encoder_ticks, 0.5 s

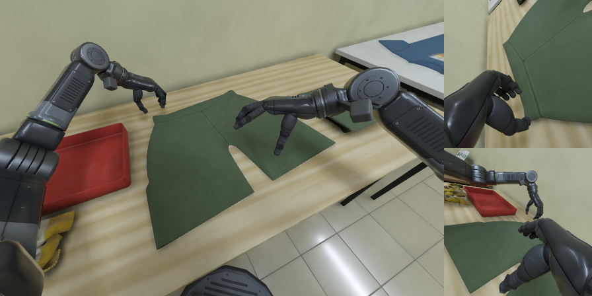R joints 82 38 -60 102 112 -59 -13, 459 -2 152, -23 43 -87, 30 89 36, 96, tips 15 -12 123, 21 106 124, 4 106 125, -13 107 122, -28 104 102. L joints 78 51 -44 65 86 -79 -42, 627 386 78, 4 4 -100, -69 73 0, 48, tips 15 -15 124, 21 -78 125, 4 -79 125, -12 -79 122, -27 -81 109. Torso joints 179. Base. Head 11 40. Camera 161 18 456, 63 15 -76, 20 -98 -3
2979,2482,1369,3206,3328,1379,1895,96,15,-12,123,21,106,124,4,106,125,-13,107,122,-28,104,102,2938,2626,1549,2790,3030,1147,1575,48,15,-15,124,21,-78,125,4,-79,125,-12,-79,122,-27,-81,109,179,0,0,2048,2179,2504

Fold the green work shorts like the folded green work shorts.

3139,2225,1206,3178,3360,1391,1788,96,15,-12,123,21,106,124,4,106,125,-13,107,122,-28,104,102,2937,2626,1549,2791,3030,1147,1576,48,15,-15,124,21,-79,125,4,-79,125,-12,-79,122,-27,-82,109,179,0,0,2048,2177,2506
